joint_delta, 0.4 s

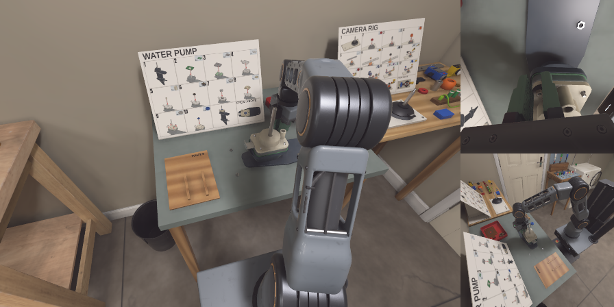R joints 19 24 92 1 66 -124, 510 -154 96, -2 3 -100, -97 -25 1, 15. Torso joints 424. Base. Head -14 49. Camera 16 147 590, 64 -16 -75, -25 -97 0

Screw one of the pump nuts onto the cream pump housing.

R488511483497506072500 B500500500
